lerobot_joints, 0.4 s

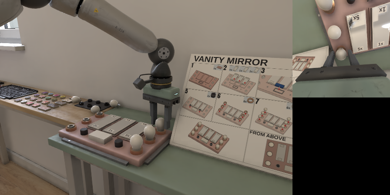R joints -43 54 -35 78 34 58 141, 616 234 777, 0 0 -100, -64 77 0, 43. Torso joints 418. Base. Camera 489 -390 1061, 12 95 -30, 99 -13 -1
{"j1.pos": -43.0, "j2.pos": 54.3, "j3.pos": -35.4, "j4.pos": 78.4, "j5.pos": 33.8, "j6.pos": 57.8, "j7.pos": 140.9, "grip.pos": 39, "t1.pos": 417.9, "forward.pos": 0.0, "left.pos": 0.0, "turn_left.pos": 0.0}

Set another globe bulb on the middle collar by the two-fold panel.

{"j1.pos": -43.3, "j2.pos": 53.2, "j3.pos": -35.9, "j4.pos": 78.3, "j5.pos": 33.3, "j6.pos": 59.0, "j7.pos": 141.5, "grip.pos": 39, "t1.pos": 418.0, "forward.pos": -0.1, "left.pos": 0.0, "turn_left.pos": 0.0}
